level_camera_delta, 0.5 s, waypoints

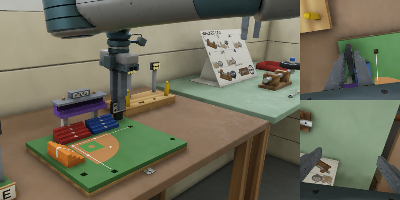R 439 101 1322, 0 100 0, -63 0 -78, 128. L -89 296 895, 0 100 0, 72 0 -69, 20. Base. Camera 367, 1 29 96, 100 -4 0

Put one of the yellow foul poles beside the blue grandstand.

R500500500500500500500 L500469500500501500500 B500500500
